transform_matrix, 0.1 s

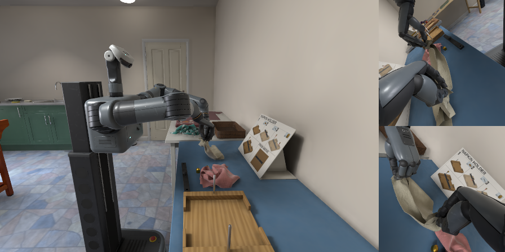R 493 166 161, 0 0 -100, 91 41 0, 0, tips 15 34 122, 23 45 123, 6 45 123, -13 48 121. L 480 360 105, 1 0 -100, -14 99 0, 0, tips 19 -40 121, 24 -54 123, 6 -45 124, -13 -48 121. Base. Camera 460 -875 502, -6 97 -25, 100 6 0
right matrix: -0.415 0.910 0.003 0.493 0.910 0.415 0.001 0.166 0.000 0.003 -1.000 0.161; gripper: 0.000; thumb: 0.015 0.034 0.122; index: 0.023 0.045 0.123; middle: 0.006 0.045 0.123; ring: -0.013 0.048 0.121
left matrix: -0.990 -0.140 0.006 0.480 -0.140 0.990 -0.001 0.360 -0.006 -0.002 -1.000 0.105; gripper: 0.000; thumb: 0.019 -0.040 0.121; index: 0.024 -0.054 0.123; middle: 0.006 -0.045 0.124; ring: -0.013 -0.048 0.121
base: 0.000 0.000 0.000

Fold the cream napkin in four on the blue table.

right matrix: -0.391 0.920 0.012 0.497 0.920 0.391 0.001 0.166 -0.004 0.011 -1.000 0.167; thumb: 0.020 0.059 0.111; index: 0.022 0.029 0.115; middle: 0.006 0.038 0.119; ring: -0.012 0.049 0.121
left matrix: -0.985 -0.175 0.014 0.482 -0.175 0.985 -0.001 0.370 -0.014 -0.003 -1.000 0.116; thumb: 0.020 -0.062 0.111; index: 0.023 -0.042 0.118; middle: 0.006 -0.038 0.119
